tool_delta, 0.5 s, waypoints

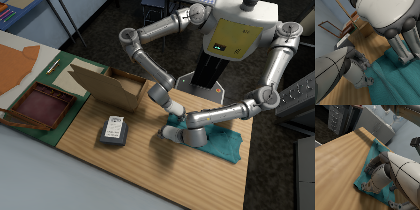R 117 785 308, 3 100 -1, 93 -3 -37, 34, tips 14 26 134, 25 76 136, 7 75 135, -11 76 131. L 70 793 189, -2 100 0, 93 2 -37, 33, tips 15 -26 134, 25 -75 135, 7 -75 135, -11 -76 131. Base. Camera 812, 1 90 43, 100 -1 0

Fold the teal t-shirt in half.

R500501505500500500501t500499500i500500500m500500500r500500500 L500500503500500500501t500500500i500500501m500500500r500500500 B500500500
